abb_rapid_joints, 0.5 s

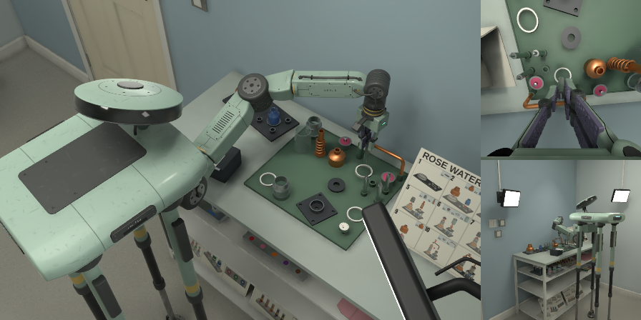R joints -12 110 88 69 -108 -99 -58, 777 -247 163, 0 0 -100, 0 100 0, 11. Torso joints 597. Base. Camera -257 -909 1442, 41 53 -75, 74 -67 -7
MoveAbsJ [-12.4,110.0,87.5,69.1,-107.9,-99.0,-58.3], vmax, fine, tool0;
g_MoveTo 11.3;
Set_torso [597.5];
Set_base [0.0,0.0,0.0];

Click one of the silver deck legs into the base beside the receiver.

MoveAbsJ [-26.0,110.1,85.4,72.3,-108.0,-100.3,-48.3], vmax, fine, tool0;
g_MoveTo 0.0;
Set_base [0.0,0.1,0.0];
